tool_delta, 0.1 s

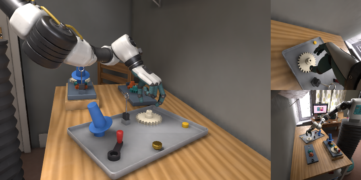R 66 271 751, 0 100 0, 92 1 -39, 50, tips 15 14 124, 24 79 126, 6 79 125, -10 40 66, -21 39 60. Base. Camera 354, 1 29 96, 100 -4 0

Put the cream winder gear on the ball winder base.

R500500516500500500499t500499500i500500500r500500500l501500499 B500500500
